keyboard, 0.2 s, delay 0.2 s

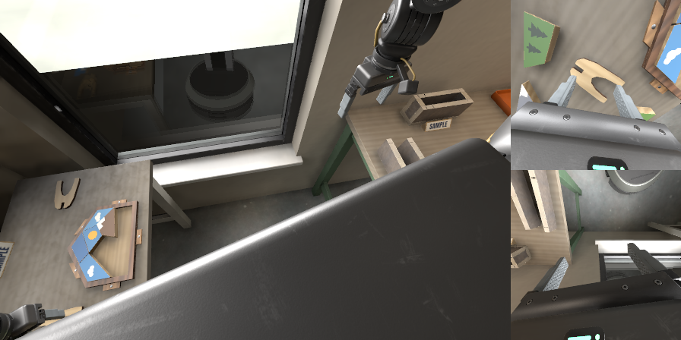R 274 450 428, 0 100 0, -92 0 -40, 110. L -547 721 -68, 0 100 0, 84 0 55, 70. Base. Camera 777, 0 88 47, 100 0 0

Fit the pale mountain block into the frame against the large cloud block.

L> a18 s49 e5
